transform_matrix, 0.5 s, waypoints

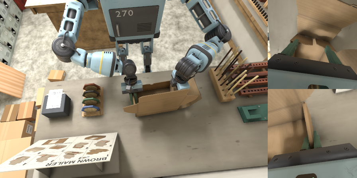R 498 -42 36, 57 5 -82, 9 -100 0, 9. L 469 194 85, 0 0 -100, 99 15 0, 88. Base. Camera 838 -39 840, -47 0 -89, 8 100 -4
right matrix: 0.820 0.089 0.565 0.498 0.076 -0.996 0.047 -0.042 0.567 0.004 -0.823 0.036; gripper: 0.009
left matrix: -0.148 0.989 0.004 0.469 0.989 0.148 -0.005 0.194 -0.005 0.004 -1.000 0.085; gripper: 0.088
base: 0.000 0.000 0.000

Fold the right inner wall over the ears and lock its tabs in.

right matrix: 0.826 0.085 0.558 0.498 0.075 -0.996 0.042 -0.044 0.559 0.007 -0.829 0.012; gripper: 0.008
left matrix: -0.144 0.990 0.003 0.467 0.990 0.144 0.004 0.195 0.004 0.004 -1.000 0.068; gripper: 0.089
